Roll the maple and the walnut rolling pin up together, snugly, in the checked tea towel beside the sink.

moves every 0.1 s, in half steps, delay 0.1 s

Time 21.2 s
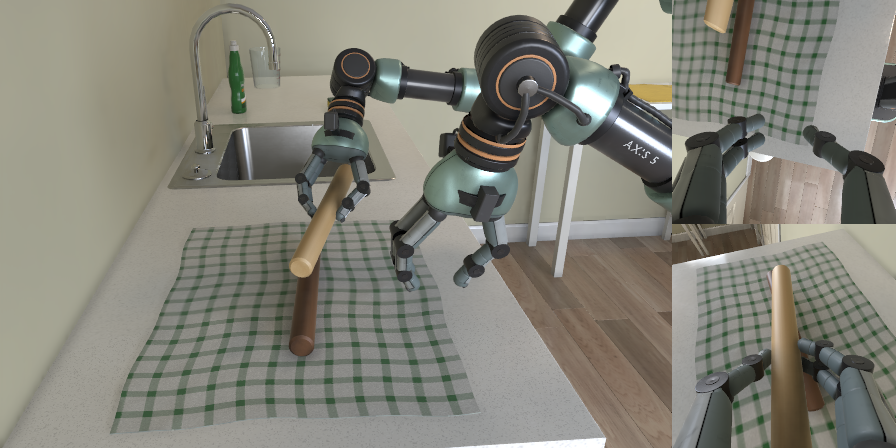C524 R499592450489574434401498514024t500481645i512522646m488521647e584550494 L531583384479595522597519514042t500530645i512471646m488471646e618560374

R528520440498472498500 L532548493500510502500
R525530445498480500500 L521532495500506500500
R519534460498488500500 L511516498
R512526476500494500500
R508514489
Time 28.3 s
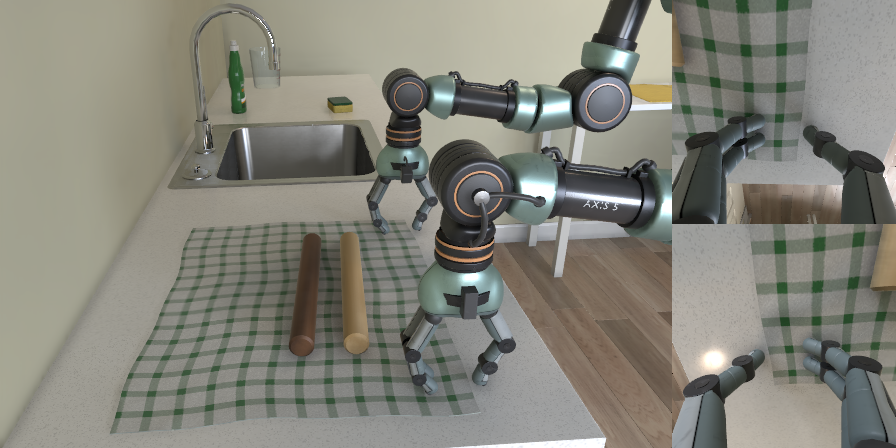C524 R528613488499600500400499494040t500471645i512528646m488528646e608560494 L535613382500600500600500506040t500529645i512472646m488472646e614560387

Ri500495500m500495500 Li500504500m500504500
Rt500505500i500495500m500495500 Lt500495500i500504500m500504500
Rt500505500i500495500m500495500 L504500501t500495500i500504500m500504500
Ri500495500m500495500 Li500504500
Rt500505500i500495500m500495500 Lt500495500i500504500m500504500
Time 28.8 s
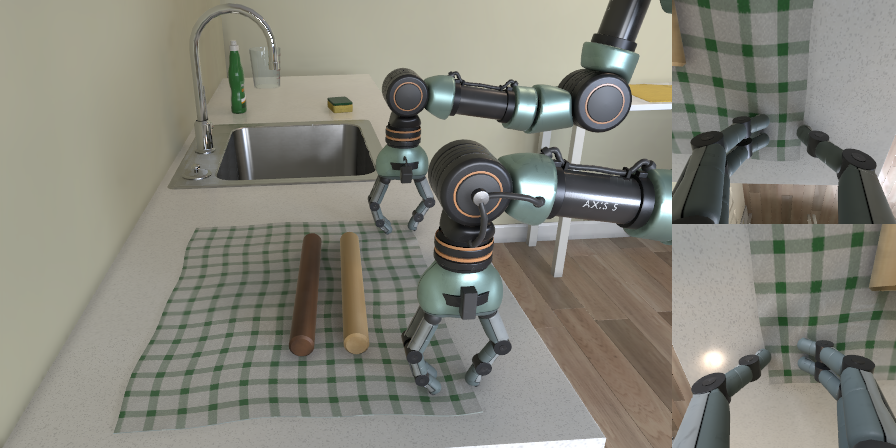C524 R528613488499600500400499494026t500478645i512521647m488522646e608560494 L535613382500600500600500506027t500521645i512477646m488477646e614560388

Rt500504500i500495500m500495500 Lt500495500i500504500m500504500
Rt500504500i500495500m500495500 Li500504500
Rt500505500i500495500m500495500 Lt500495500i500504500m500504500
Ri500495500m500495500 Lt500495500i500504500m500504500
Rt500505500i500495500m500495500 Li500504500
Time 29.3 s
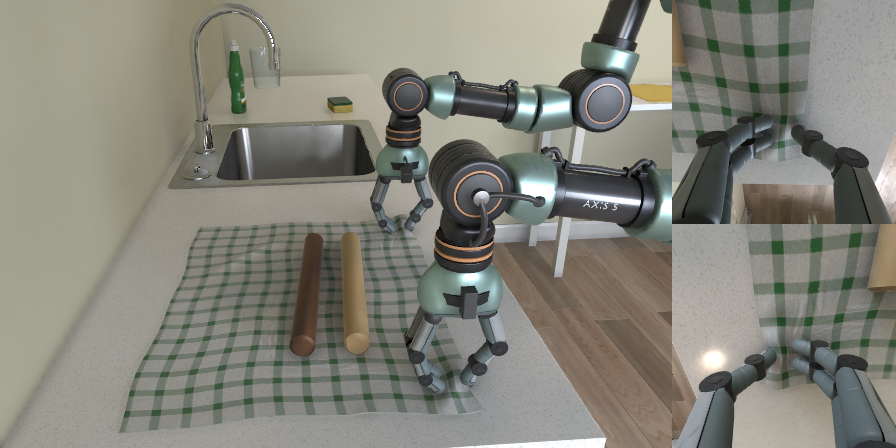C524 R528613488499600500400499494014t500485645i512517647m488515647e608560494 L535613382500600500600500506017t500515645i512481646m488481646e614560388

Rt500505500i500494500m500495500 Lt500495500i500504500m500504500
Ri500494500m500495500 Lt500495500i500504500m500504500
Rt500505500i500494499m500495500 Lt500495500i500505500m500505500
Rt500504500i500494499m500495500 Lt500495500m500505500
Rt500505500i500494500m500495500 Lt500495500i500505500m500505500
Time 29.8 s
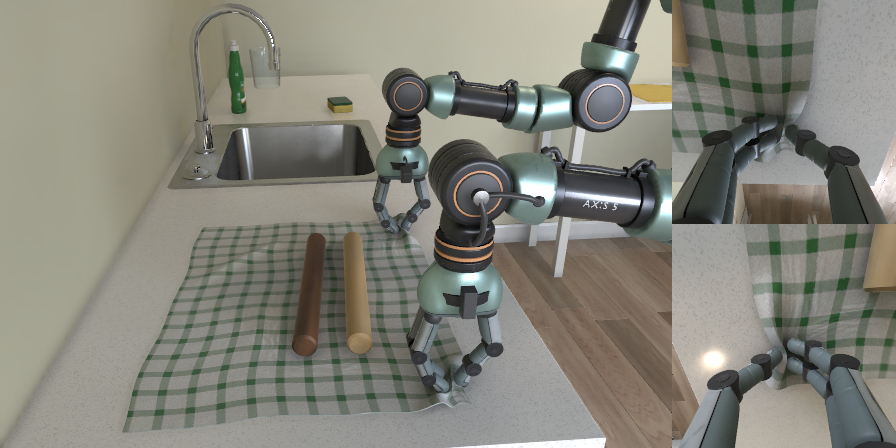C524 R528613488499600500400499494001t500491645i512511647m488509647e608560494 L535613382500600500600500506006t500509646i512486647m488486647e614560388

Rt500505500m500495500 Lt500495500i500505500m500505500
Rt500505500i500494500m500494500 Lt500495500i500505500m500505500
Rt500501499i500498499m500493499 Lt500495500i500505500m500505500
Rt500506498i500494498m500495498 Li500506499m500506499
Rt500513494i500489495m500490495 Lt500498499i500507499m500502499
Rt500519491i500485494m500487493 Lt500495498i500504499m500504499
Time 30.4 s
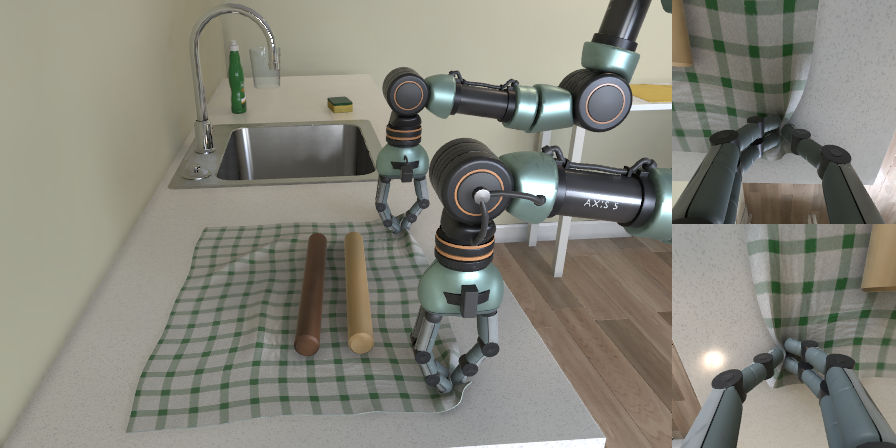C524 R528613488499600500400499494000t500492647i512509648m488506648e608560494 L535613382500600500600500506000t500506647i512489648m488488648e614560388

Rt500520490i500484493m500485493 Lt500489495i500508497m500508497
Lt500483492i500512495m500513495
Lt500480489i500515493m500515493
R502498500 L504500499
R502492500 L504494499
R510486502498500500500 L510486500502500500500
R522480502496500501500 L520480499504500501500
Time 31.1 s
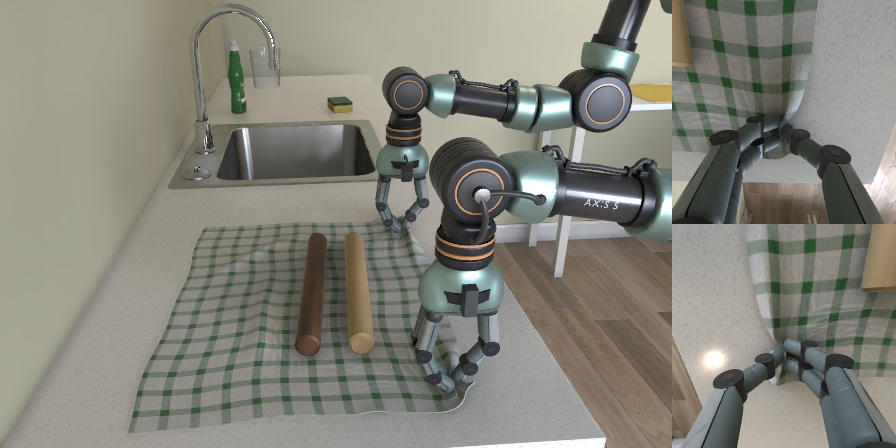C524 R529612488500600499400500494000t500493646i512508647m488506647e608560494 L536612382500600500600500506000t500505647i512488648m488490647e615560387

R538482504494500501500 L536480502506500503500
R550486504491498503500 L548486502510500504500
R556488505489498502500 L554490503512500504500
R554490505488500502500 L555490501512500504500
R552492504488500500500 L552490502510500502500
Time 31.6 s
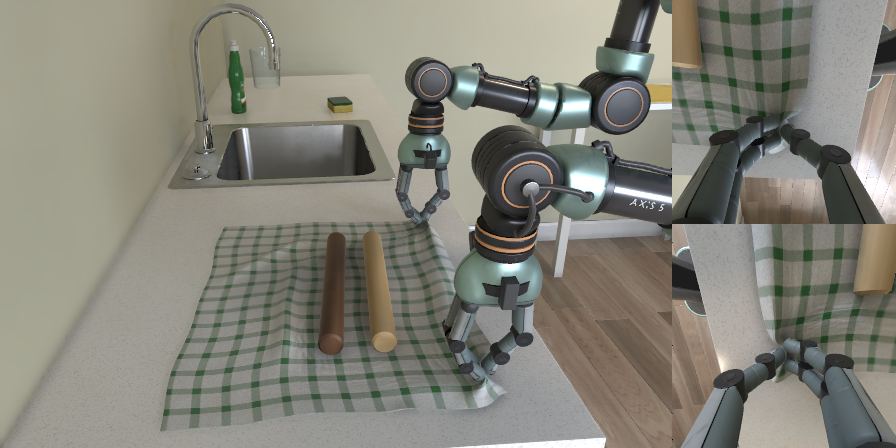C524 R540608489498600491400497493000t500494646i512507647m488506647e620562499 L547608383497600508600502506000t500505647i512488648m488490647e627562384

R552492504490500500500 L552492502510500502500
R554492505489500502500 L552492502512500502500
R554492505489500502500 L555492501512500504500
R550492504489500502500 L549492500510500504500
R540492504492500501500 L538494500508500503500
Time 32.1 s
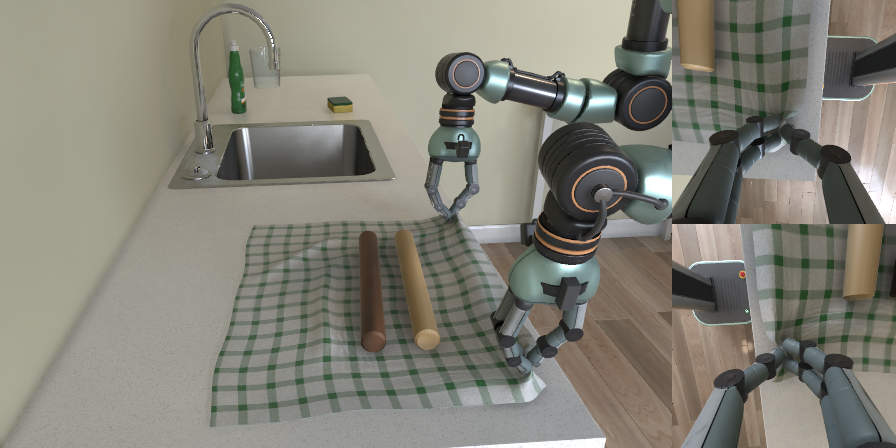C524 R553606490496598482400495494000t500494646i512507647m488506647e633562507 L559606384495598517600504506000t500505647i512488648m488490647e641562377

R524494502 L524494502
R510498502498500500500
hold
hold
hold
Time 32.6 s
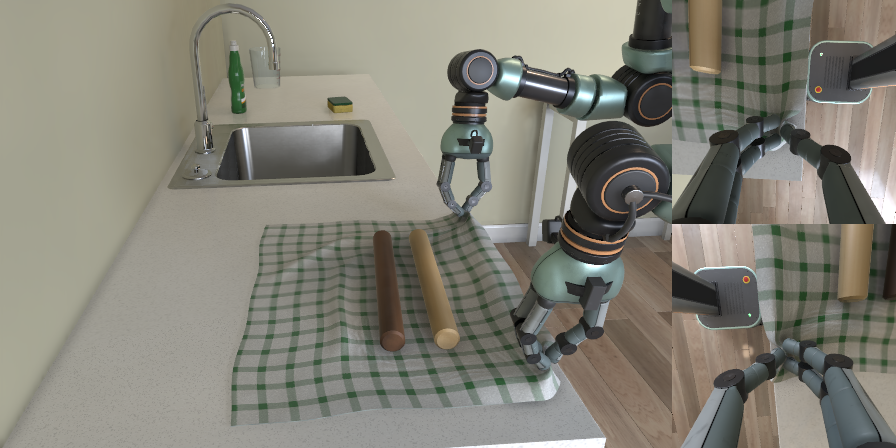C524 R556606490496598480400495494000t500494646i512507647m488506647e636561510 L562606384494598519600505506000t500505647i512488648m488490647e644561375

hold
hold
hold
R498498500 L500498500
R486490500499500504500 L488492498501500504500
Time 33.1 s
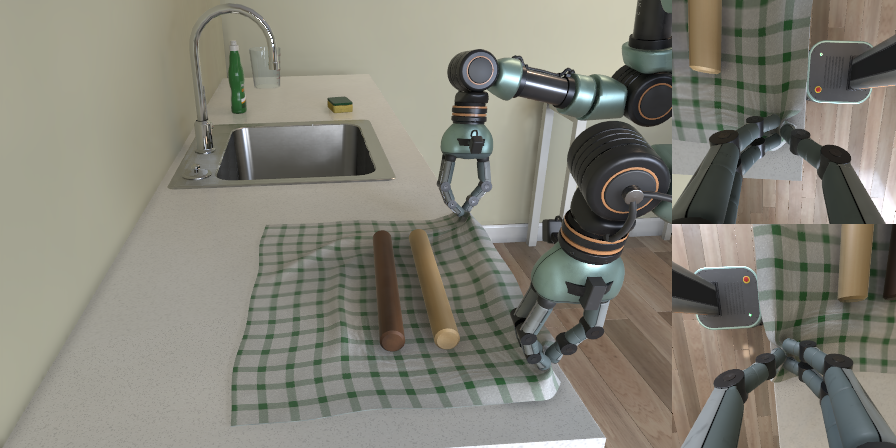C524 R556606490496598480400495494000t500494646i512507647m488506647e636561510 L562606384494598519600505506000t500505647i512488648m488490647e644561375

R472480499498500510500 L472482497503500509500
R454470498497498516500 L452470496502500514500
R438464496497498518500 L436464496501500518500
R424466496497500518500 L426466496499500518500
R418474495497500516500 L418474495499500516500
